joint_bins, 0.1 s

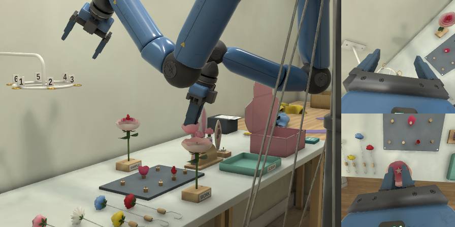R joints -40 -12 123 -9 -96 -151, 356 -33 1015, 31 4 -95, 15 -99 0, 22. L joints -9 24 114 2 -95 128, 648 118 1246, 68 -14 -72, -67 -52 -53, 94. Torso joints 845. Base. Camera -385 1310 1296, 51 -84 -16, -86 -52 0

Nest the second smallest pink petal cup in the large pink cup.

124 126 127 127 130 132 65 128 128 128 128 128 128 255 128 128 128 128
